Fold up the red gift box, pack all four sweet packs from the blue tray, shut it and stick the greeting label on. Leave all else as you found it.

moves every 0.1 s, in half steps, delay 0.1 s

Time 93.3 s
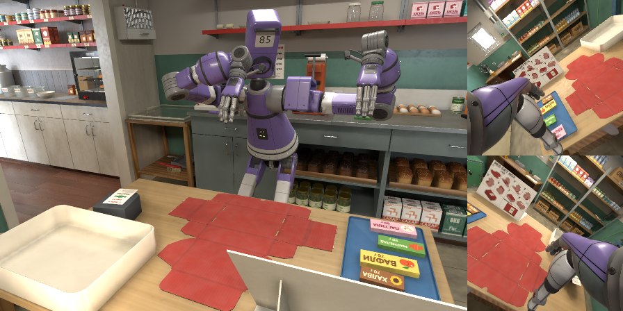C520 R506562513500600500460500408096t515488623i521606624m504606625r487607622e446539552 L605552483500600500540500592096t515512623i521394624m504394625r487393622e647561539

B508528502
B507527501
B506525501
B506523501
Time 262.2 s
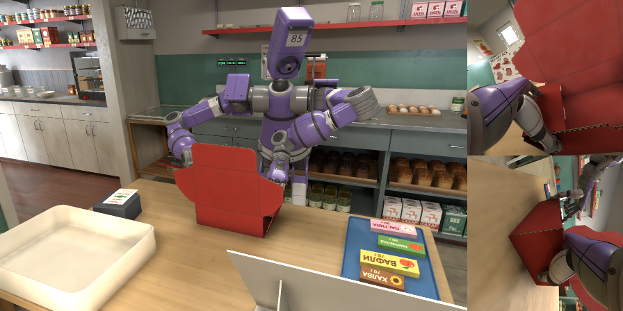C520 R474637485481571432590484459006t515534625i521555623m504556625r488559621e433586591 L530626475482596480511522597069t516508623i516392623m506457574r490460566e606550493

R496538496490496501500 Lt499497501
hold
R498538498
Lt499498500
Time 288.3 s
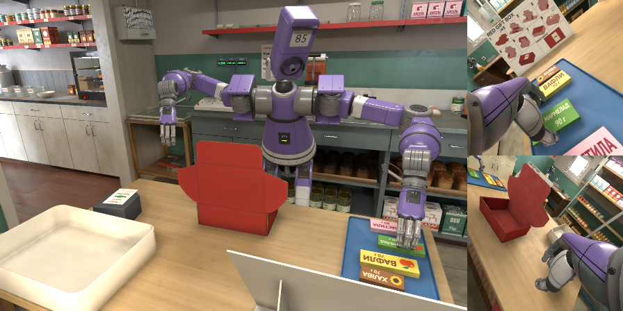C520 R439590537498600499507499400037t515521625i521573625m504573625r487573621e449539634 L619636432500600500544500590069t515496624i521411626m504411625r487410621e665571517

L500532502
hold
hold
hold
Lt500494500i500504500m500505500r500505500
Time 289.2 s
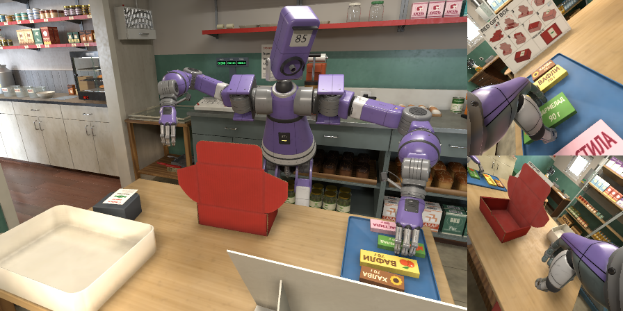C520 R439590537498600499507499400037t515521625i521573625m504573625r487573621e449539634 L619640432500600500545500589057t515489624i520416626m504417625r487417621e665572517

Lt500496500i501505500m500505500r500505500
Lt500496500i501505500m500505500r500505500
Lt500501500i500505500m500505500r500505500
Li500502500m500499500r500505500
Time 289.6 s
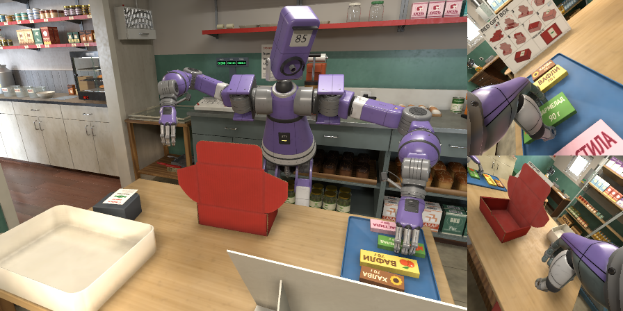C520 R439590537498600499507499400037t515521625i521573625m504573625r487573621e449539634 L619640432500600500545500589050t515487624i521422626m504422625r487423622e665572517

Lt500493500i500502500m500501500
Lt501484498i500505499m500502499r500501500
Lt501480497i500509498m500505499r500503500
Lt501483497
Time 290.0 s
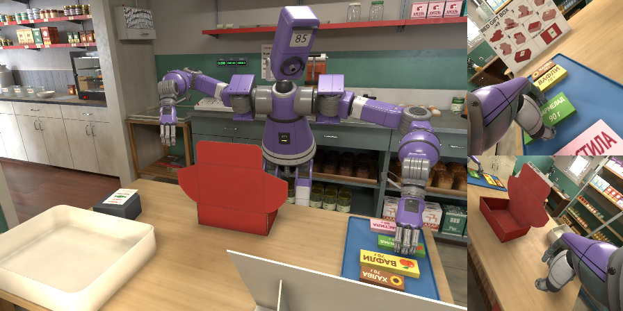C520 R439590537498600499507499400037t515521625i521573625m504573625r487573621e449539634 L619640432500600500545500589047t516485624i521422625m504423625r487424622e665572517

Lt500482497i499511498m500506499r500504499
hold
hold
Li500511499
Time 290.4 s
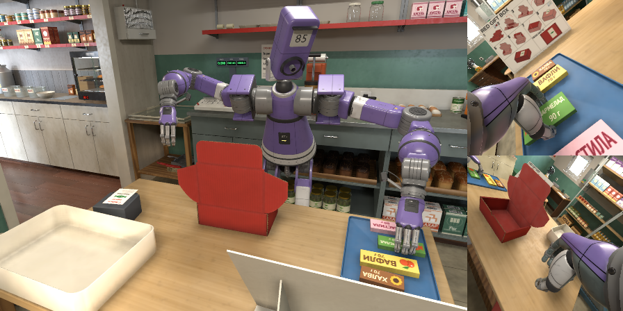C520 R439590537498600499507499400037t515521625i521573625m504573625r487573621e449539634 L619640432500600500545500589047t516485624i521423625m504423625r487424621e665572517

hold
L500484500
L500456500
L500426500
L498404500
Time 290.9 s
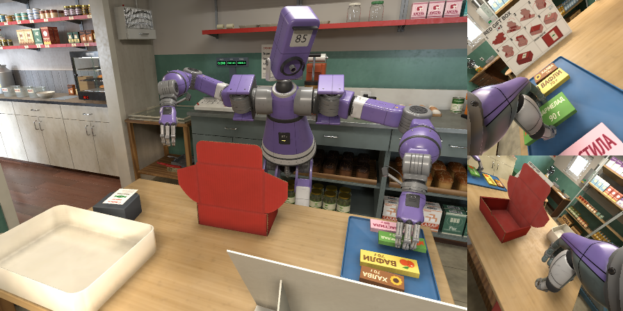C520 R439590537498600499507499400037t515521625i521573625m504573625r487573621e449539634 L619632432500600500545500589047t516485624i521423625m504423625r487424621e666570518

L481398510
L451410528
L424436543502498498500t499482497
L403468555502496498500
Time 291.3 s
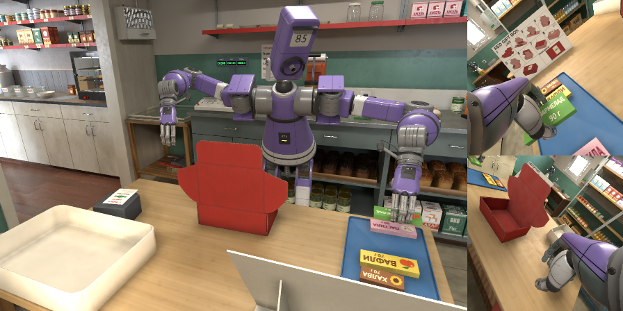C520 R439590537498600499507499400037t515521625i521573625m504573625r487573621e449539634 L610614437500600500545500589047t516485624i521423625m504423625r487424621e667566518

L390488562500496500500e482502476
L388496564500496500500e473502465
L386496566500496502500
L388498564502496502500
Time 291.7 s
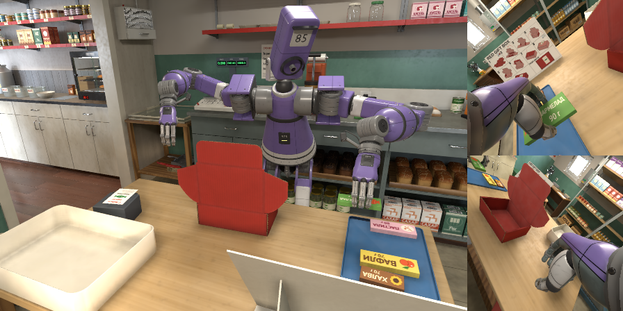C520 R439590537498600499507499400037t515521625i521573625m504573625r487573621e449539634 L586612451500600499542500591047t515485624i521423625m504423625r487424621e661567511

L386496562502496500500
L380496559e420516430
L379498551500498500500e404512429
L377500545500496500500
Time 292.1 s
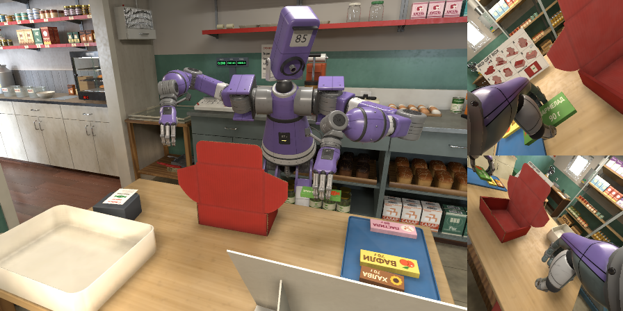C520 R439590537498600499507499400037t515521625i521573625m504573625r487573621e449539634 L560611464500600500539500592047t515485624i521423625m504423625r487424621e645571497

L376500539500496500500
L376500535
L374502535500496500500t498482497r501503500e371506462
L372502535e362500475
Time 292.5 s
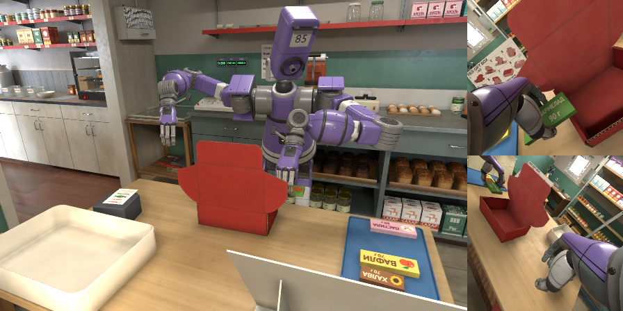C520 R439590537498600499507499400037t515521625i521573625m504573625r487573621e449539634 L533611472500600500536500593047t515485624i521423626m504423625r487424622e617574486

L372502535500496500500e365500488
L374504535e365502502
L397522529500498502500e397512511
L426552519500498502500e428526516
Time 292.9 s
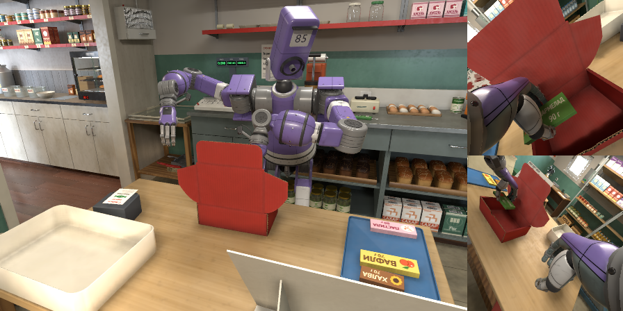C520 R439590537498600499507499400037t515521625i521573625m504573625r487573621e449539634 L507613479500600500534499594047t514485624i521423626m504423625r488424622e590574486

L461576510e465538515
L486584503e491544513
L500582500e505542511
L502572498e507536511
